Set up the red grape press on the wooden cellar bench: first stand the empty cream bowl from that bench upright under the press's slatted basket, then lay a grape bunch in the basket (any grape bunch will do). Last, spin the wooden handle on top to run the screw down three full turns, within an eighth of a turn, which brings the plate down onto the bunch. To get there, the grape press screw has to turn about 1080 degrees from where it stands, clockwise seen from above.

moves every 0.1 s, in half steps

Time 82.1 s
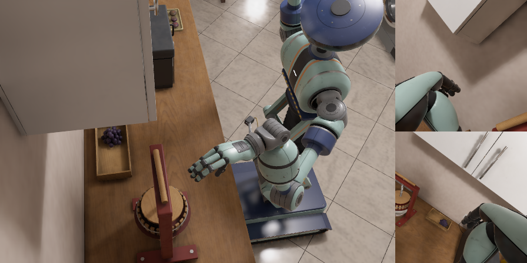C554 R559678515500600499401500483096t515488623i521606624m504606625r487607622e598691573 L515732380439570463560571537096t515515622i521393624m504391624r487391620e589790398

hold
hold
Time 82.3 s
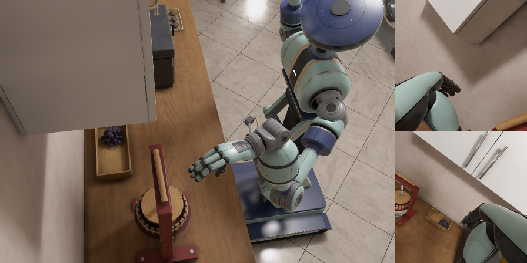C554 R559678515500600499401500483096t515488623i521606624m504606625r487607622e598691573 L515732380439570463560571537096t515515622i521393624m504391624r487391620e589790398

done
